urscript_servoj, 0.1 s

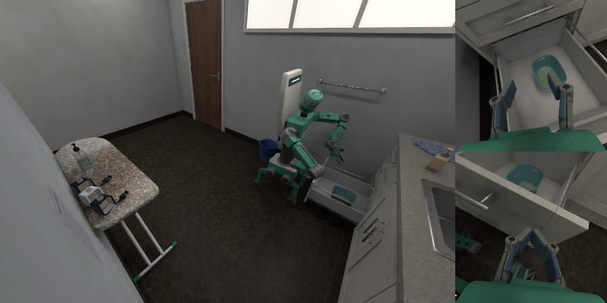R joints 66 18 36 129 -15 98 126, 290 -120 411, 76 22 -61, 28 -96 0, 0. L joints 94 31 52 126 13 70 113, 495 133 554, 76 -17 -62, -22 -98 0, 58. Torso joints 14. Base. Camera 368 -1607 1560, -49 66 -57, 79 61 2
servoj([1.1499, 0.3168, 0.6357, 2.2523, -0.2659, 1.7117, 2.2051]) # right
rq_move(255) # right
servoj([1.6459, 0.5390, 0.9082, 2.2037, 0.2319, 1.2145, 1.9745]) # left
rq_move(127) # left
set_torso([0.014])
set_base([0.000, 0.000, 0.0000])

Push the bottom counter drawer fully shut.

servoj([1.1378, 0.3199, 0.6379, 2.2385, -0.2668, 1.7083, 2.2146]) # right
set_base([0.000, 0.000, 0.0001])
